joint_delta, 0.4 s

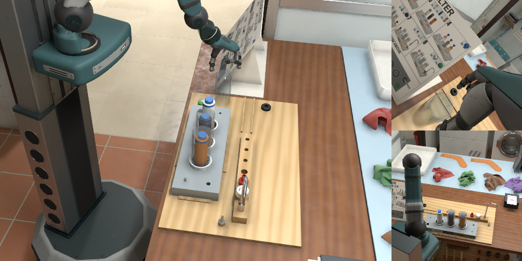R joints -36 30 128 -15 0, 444 296 173, 0 0 -100, 81 59 0, 56, tips 15 -2 125, 15 95 125, 6 43 75. Torso joints 776. Base. Camera 923 -1009 1096, -31 68 -66, 90 43 3

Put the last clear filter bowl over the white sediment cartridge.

R494503498499503499t500500500i500500500m500500500 B500500500
